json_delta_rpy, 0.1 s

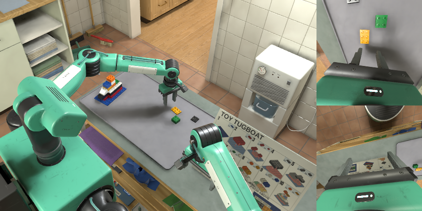R 405 -277 255, 0 0 -100, 0 100 0, 110. L 727 168 66, 0 0 -100, -98 19 0, 44. Base. Camera -74 -566 1158, 49 50 -72, 72 -69 1

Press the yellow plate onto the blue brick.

{"right": {"position": {"x": -0.1, "y": -0.5, "z": -0.1}}, "left": {"position": {"x": 4.4, "y": -10.0, "z": -1.6}, "rotation": {"roll": 0.1, "pitch": 0.2, "yaw": 2.3}}}
